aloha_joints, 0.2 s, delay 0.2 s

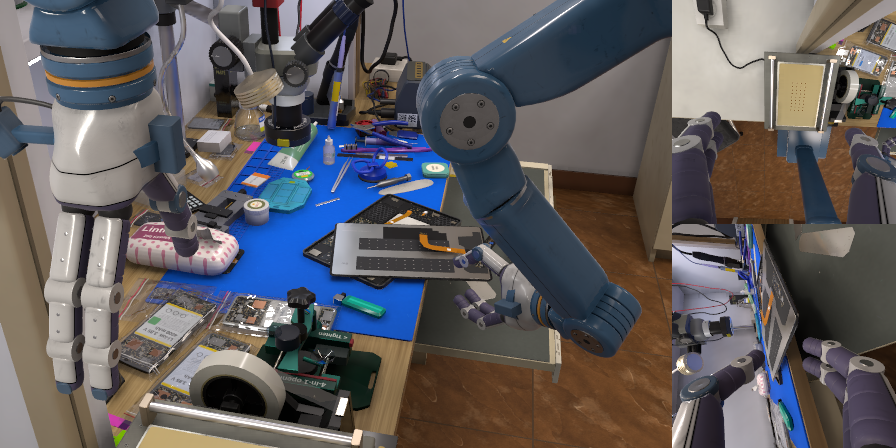R joints 63 -12 104 53 102 -152, 339 -312 782, 71 -62 -32, -24 20 -95, 40, tips 0 -29 145, 12 28 147, -12 28 147. L joints 148 0 100 0 -47 90, 546 225 1114, 0 0 -100, 0 -100 0, 126, tips 0 75 145, 12 -74 147, -12 -74 147. Torso joints 827. Camera 330 581 1413, 19 -83 -52, -97 -22 0
[2.591, 0.000, 1.751, 0.000, -0.824, 1.570, 1.00, 0.000, 0.075, 0.145, 0.012, -0.074, 0.147, -0.012, -0.074, 0.147, 1.105, -0.217, 1.813, 0.917, 1.773, -2.644, 0.31, 0.000, -0.029, 0.145, 0.012, 0.028, 0.147, -0.012, 0.028, 0.147, 0.827]

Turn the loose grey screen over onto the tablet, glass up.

[2.592, -0.001, 1.751, 0.001, -0.824, 1.570, 1.00, 0.000, 0.075, 0.145, 0.012, -0.074, 0.147, -0.012, -0.074, 0.147, 1.129, -0.195, 1.692, 1.018, 1.662, -2.696, 0.32, 0.000, -0.029, 0.145, 0.012, 0.028, 0.147, -0.012, 0.028, 0.147, 0.827]
